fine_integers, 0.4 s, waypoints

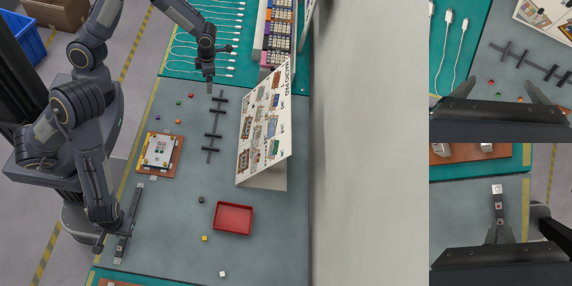R 309 -345 846, 0 0 -100, -100 0 0, 13. L 477 298 927, 1 0 -100, 34 -94 0, 110. Base. Camera 636 -608 1912, -7 53 -85, 99 16 2
30885,-34543,84566,22198,-22162,-23,1303,47726,29808,92706,30915,5355,83,10958,0,0,0

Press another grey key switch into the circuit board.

30950,-34518,83522,22217,-22171,-19,1303,47732,29781,92716,30921,5356,83,10958,4,-1,1
